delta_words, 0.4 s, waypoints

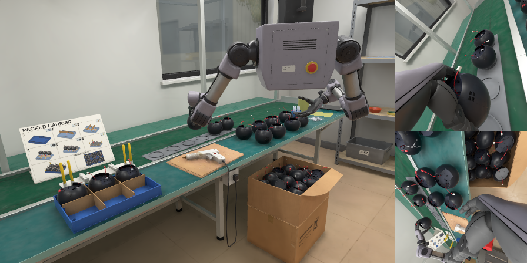R 613 357 1615, -98 -18 0, -18 98 1, 88, tips 15 -5 124, 25 98 125, 5 98 126, -15 98 122, -38 95 107. L -34 454 1715, -16 98 13, -18 10 -98, 96, tips 15 14 121, 26 -109 122, 5 -109 124, -16 -104 122, -39 -101 104. Base. Camera 605, -1 29 96, 100 4 0

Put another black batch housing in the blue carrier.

R right 0 open 1t500500500i500500500m500500500r500500500l500501499 L left 24 up 21 near 35 cw 29 tipright 1 close 3t501471504i499519505m500510502r500500500l500500500 B500500500
